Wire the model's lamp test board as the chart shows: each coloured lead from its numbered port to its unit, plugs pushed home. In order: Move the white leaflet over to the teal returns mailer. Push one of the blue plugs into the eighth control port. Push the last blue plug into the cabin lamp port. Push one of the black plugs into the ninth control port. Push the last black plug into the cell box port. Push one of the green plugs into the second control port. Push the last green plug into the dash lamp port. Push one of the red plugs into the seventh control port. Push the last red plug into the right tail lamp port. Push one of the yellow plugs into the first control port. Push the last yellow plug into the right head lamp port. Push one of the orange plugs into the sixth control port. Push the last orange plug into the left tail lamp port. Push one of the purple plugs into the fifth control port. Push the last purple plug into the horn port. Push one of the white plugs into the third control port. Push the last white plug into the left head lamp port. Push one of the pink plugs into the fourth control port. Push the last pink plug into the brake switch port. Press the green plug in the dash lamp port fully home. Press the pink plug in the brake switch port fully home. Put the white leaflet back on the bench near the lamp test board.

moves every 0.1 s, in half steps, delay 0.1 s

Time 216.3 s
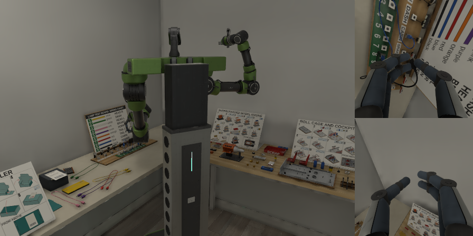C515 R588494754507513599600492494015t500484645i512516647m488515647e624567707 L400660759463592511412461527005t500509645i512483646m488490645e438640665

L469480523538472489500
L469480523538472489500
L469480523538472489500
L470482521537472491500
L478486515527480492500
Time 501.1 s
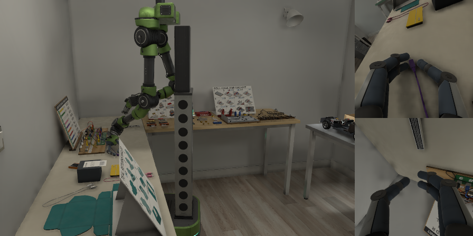C514 R390626820446567551493557418015t500483645i512516647m488515646e496574807 L402663678536546419411542484015t500515644i512483646m488483646e455580686

Lt500482496m500519492
Lt500484496m500515492
Lm500519490
hold
hold
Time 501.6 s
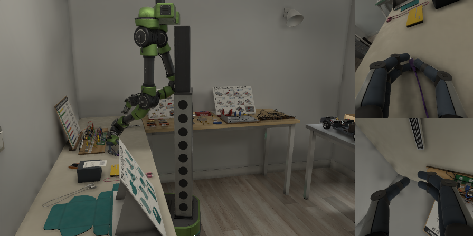C514 R390626820446567551493557418015t500483645i512516647m488515646e496574808 L402664678536546419411542484005t500508645i512483646m488489645e455581686

Lt500489496
hold
Lm500520490
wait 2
L504486500
L507466500
L507438500
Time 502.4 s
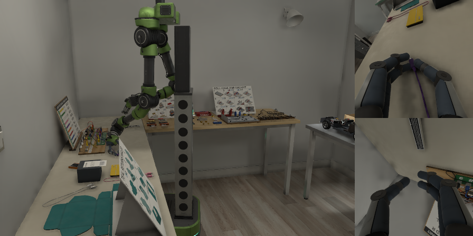C514 R390626820446567551493557418015t500483645i512516647m488515646e496574808 L402663678537546419411542484005t500508645i512483646m488489645e455581686

L498418501501498502500
R498502501502498499500 L469414507507492512500
R496506505504496500500 L434422511512482523500
R492506507506496499500 L409430515514476531500
R493504511509498499500 L399436514514472536500
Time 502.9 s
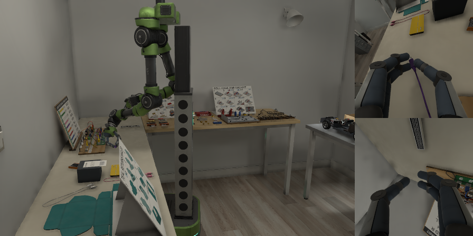C514 R390626820446567551494558419015t500483645i512516647m488515646e496574807 L397649680537553424409537481005t500508645i512483646m488489645e460580682

R494498513509500499500 L399438511513470537500
R495494515510502501500 L407440509513468537500
R499488517510504501500 L416444508513468537500
R500484519511506503500 L423446511511468538500
R502478522511506503500 L429452514511468538500
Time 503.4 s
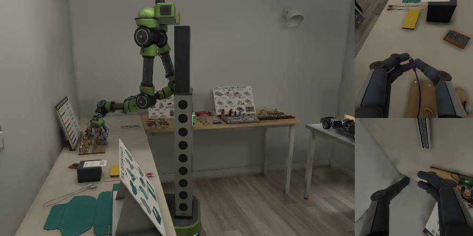C514 R389625824446564556494563422015t500483645i512516647m488515646e495575806 L378638682537568437408517464005t500508645i512483646m488489645e451580687

R503474524514508503500 L433458521511468538500
R504472526515508502500 L438466530511468538500
R506470526516510500500 L445472540511468538500
R508468525518510499500 L450480549513468537500
R510466524517510497500 L452486556513468537500
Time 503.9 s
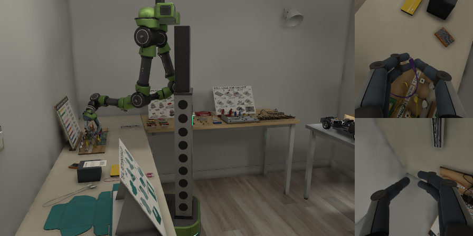C514 R389620829449557564489570429015t500483645i512516647m488515646e494575804 L365631688530581450417497445005t500508645i512483646m488489645e443579691

R512466523518508494500 L455494566514470538500
R513468522519508493500 L458498574514472538500
R517470520519506489500 L461504579515472540500
R517472518519506489500 L465508581516474542500
R519476517517506485500 L467510582516476542500
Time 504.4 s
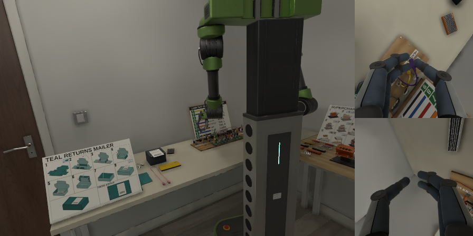C514 R674598608560551562438578496015t500483645i512516647m488515646e670559501 L537615610468591475414483548005t500508645i512483646m488489645e551562531

R520478484490504480500 L571512548546478495500
R521482479489504483500 L567514545546480495500
R522484475487504485500 L564516539546480495500
R524484470489504491500 L556518534546482495500
R525484465490506495500 L550520527548482494500
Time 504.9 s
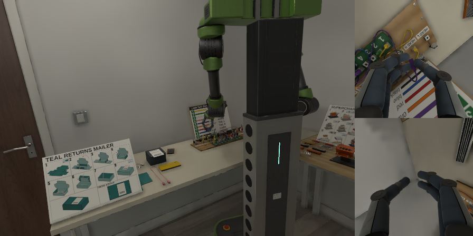C514 R679595605568548556447585491015t500483645i512516647m488515646e670559499 L551618620472596500408473528005t500508645i512483646m488489645e554561534

R527486459494506500500 L538522522549484496500
R530486454495508504500 L527522515549484496500
R534486446499510511500 L512522507549484498500
R535484442503512516500 L502526501548486498500
R526488453504510513500 L495546497533490499500
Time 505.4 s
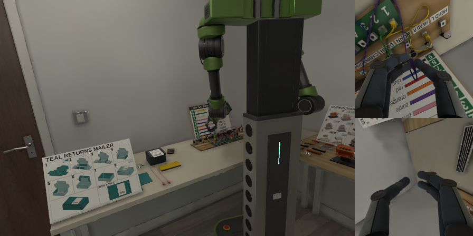C514 R685592597569552550445583490015t500483645i512516647m488515646e672556493 L557622625472592528405469508005t500508645i512483646m488489645e556562531

L497564497520494498500
L497570497
L499562498
R499500498500502500500 L499540498500500500500
hold
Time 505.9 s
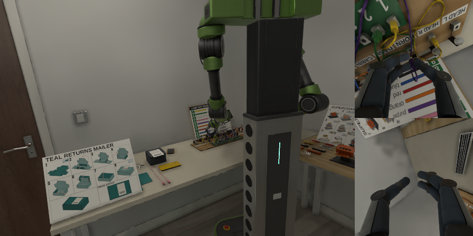C514 R687591592568554549441580493015t500483645i512516647m488515646e673554488 L557634625472588538405469501005t500508645i512483646m488489645e555562529

hold
hold
R499498498
hold
hold
hold
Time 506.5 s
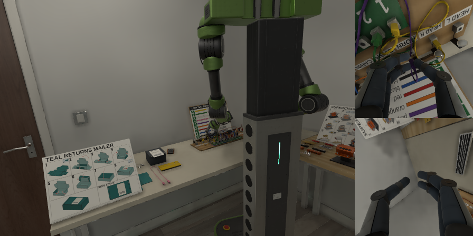C514 R687591592569554548441580494015t500483645i512516647m488515646e673554488 L557635625472588538405469501005t500508645i512483646m488489645e556562530

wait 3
L490502495501500502500
R498498499 L483506492501498504500
L483512492
L490514495
L495514497
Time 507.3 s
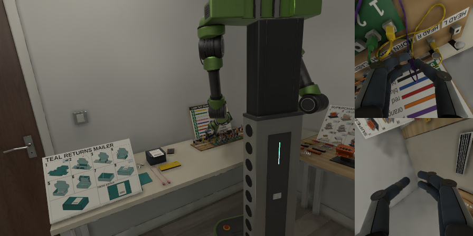C514 R687591592569554548441580494015t500483645i512516647m488515646e673554488 L555636624470588538405468500005t500508645i512483646m488489645e556562530

L499510498
L507504502
L516502506
L519500507
L519500507
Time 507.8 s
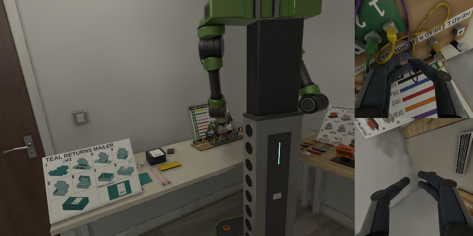C514 R687591592569554548441580494015t500483645i512516647m488515646e673554488 L556638625470588538406467500005t500508645i512483646m488489645e556561531

L517504508
L514510506
L514512504
L514508504
L511496503
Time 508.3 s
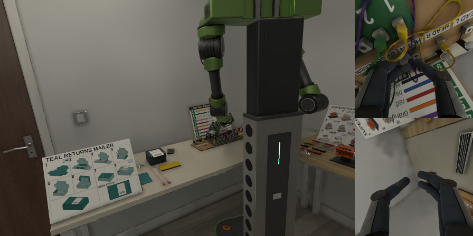C514 R687591592569554548441580494015t500483645i512516647m488515646e673554488 L559640626470587538406467500005t500508645i512483646m488489645e559560535

L504484501
L492482494
R499498496 L482488489
L473496485
L471500486
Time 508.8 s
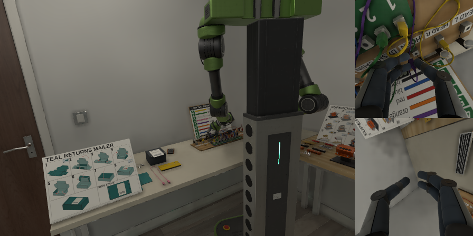C514 R687591592569554548441580494015t500483645i512516647m488515646e673554488 L559638626470588538405467500005t500508645i512483646m488489645e558560534

L478500488
L487502491
L495502497
L498506499
L498508499
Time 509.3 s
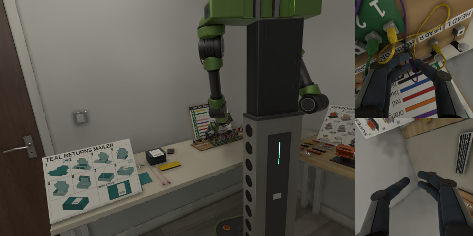C514 R687591592569554548441580494015t500483645i512516647m488515646e673554488 L556638625470588538405467500005t500508645i512483646m488489645e556561531

L498510499
hold
hold
hold
L498506499498500501500
hold
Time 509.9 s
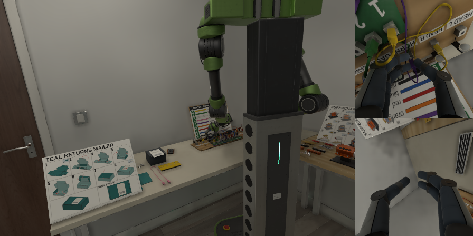C514 R687591592569554548441580494015t500483645i512516647m488515646e673554488 L556639625470587538405467500005t500508645i512483646m488489645e557561532

hold
hold
L495508497
L494514495
L496514495
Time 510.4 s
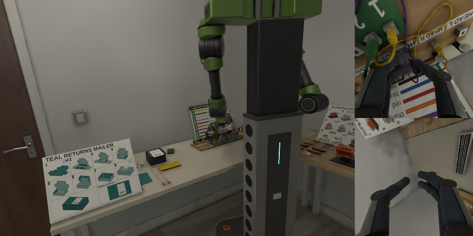C514 R687591592569554548441580494015t500483645i512516647m488515646e673554488 L556639625470587538406467500005t500508645i512483646m488489645e557561532

L498514494
L499512496
L499512498
L498512501
L497512503
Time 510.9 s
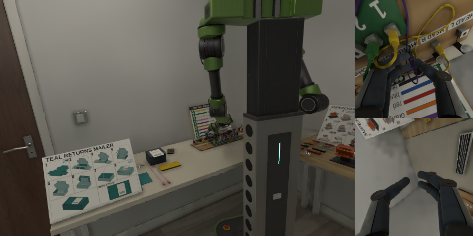C514 R687591592569554548441580494015t500483645i512516647m488515646e673554488 L556640625470587538406467500005t500509645i512483646m488490644e557561532

L494512502
L492512500
L493512498
L494510495
hold
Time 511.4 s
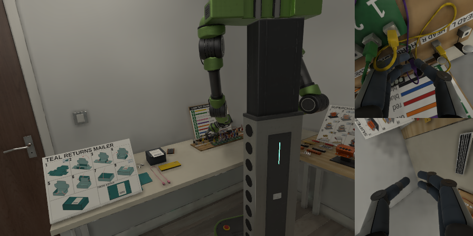C514 R687591592569554548441580494015t500483645i512516647m488515646e673554488 L556641625470587538406467500005t500509646i512483646m488490644e557561533

hold
hold
L497502497
L498496499
L498494499
hold
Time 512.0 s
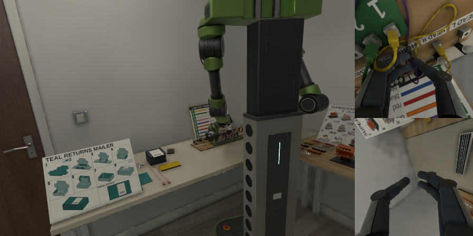C514 R687591592569554548441580494015t500483645i512516647m488515646e673554488 L556641625470588538406467500005t500509646i512483646m488490644e557561533

hold
hold
Rt500499500i500501500m500503500 Lt500505499i500501500m500494502
Lt500514499i500499500m500490502
Lt500515499m500489502
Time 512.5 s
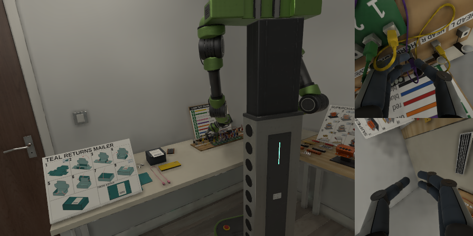C514 R687591592569554548441580494016t500483645i512516647m488516646e673554488 L556641625470588537406467500008t500511645i512483646m488488645e557561533

L499500498t500511500m500492502
Lt500502501m500498501
Lt500498500m500501500
L501498498t500497500
L501492496t500498500
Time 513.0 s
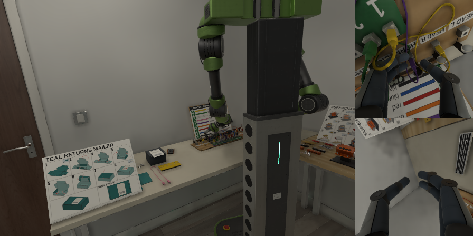C514 R687591592569554548441580494018t500482645i512517647m488518646e673554488 L556641625469588537406467500023t500521645i512482646m488480647e557561533

L502482493
L505466490m500501500
L510448485
L517422480
R496502501498500501500 L515404475
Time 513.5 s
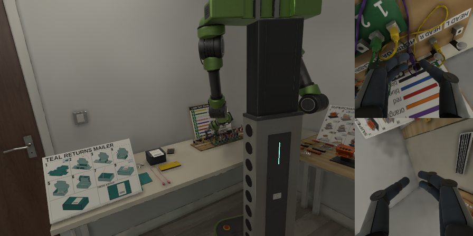C514 R687591592569554548441580494018t500482645i512517647m488518646e673554488 L557635624470588537406467500021t500520645i512482646m488481647e556562531

R478520523485500505500 L498406486498502494500
R458542550471498509500 L474422497497504490500
R446552572460500512500 L454440505497506488500
R445554581453500512500 L443454504501504489500
R452544583449502511500 L443464496506504492500
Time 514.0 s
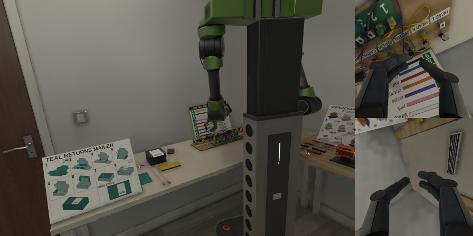C514 R682597599566563540438576482018t500482645i512517647m488518646e670558495 L555620622475590537404472503021t500520645i512482646m488481647e553563523

R459536581448502509500 L445474485509502495500
R471528577448502509500 L454484470513502500500
R481526577450502508500 L459494460513500502500
R489524574450500508500 L466504448514500504500
R495522575450498508500 L470512440514502504500
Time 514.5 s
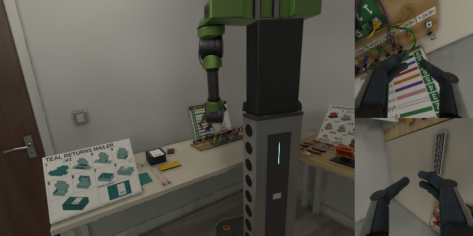C514 R675605615563576514433562459018t500482645i512517647m488518646e659564517 L545616618477588543404474502021t500520645i512482646m488481647e548565514

R496522572450496508500 L475518430512504505500
R500522569450494508500 L481522420510506505500
R500524563451492510500 L485524413509506503500
R499526559451490510500 L487526406509508503500
R495526554451490512500 L488526401509508502500
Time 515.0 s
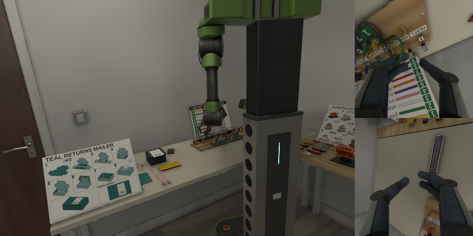C514 R674610628559580488432541439018t500482645i512517647m488518646e652564539 L541619605476583550404471503021t500520645i512482646m488481647e542564498

R493528548452490514500 L486526398509508502500i500500501
R489524541453492516500 L485522394508506500500
R487522535453494516500 L483516394510506499500
R485514527453496518500 L479508394513504496500
R485506521453500518500 L474500397517502493500i500502499
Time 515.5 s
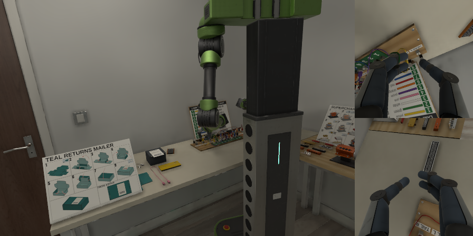C514 R672615637553577464433512426018t500482645i512517647m488518646e648560558 L538624585478580556405470505023t500520645i512479648m488481647e533560480

R486492515453504518500 L466490399522498489500i500504498
R488480508457506517500 L464482406524496489500i500507497
R490480503469506513500 L472482433520496490500
R494486500 L485488465i500501500
hold
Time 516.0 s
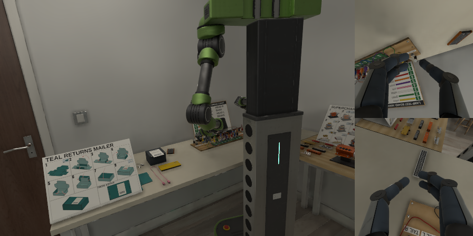C514 R669614638544569442432484428018t500482645i512517647m488518646e647552575 L533622568481573566403475500021t500520645i512482646m488481647e519550466

L501498498502500499500
hold
R501498498500500500500
hold
hold
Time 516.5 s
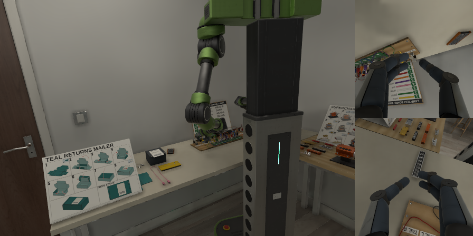C514 R669613639543568441432482429018t500482645i512517647m488518646e647551576 L532621568482572567403476499021t500520645i512482646m488481647e518549464

hold
hold
L501500498
hold
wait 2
B497505505
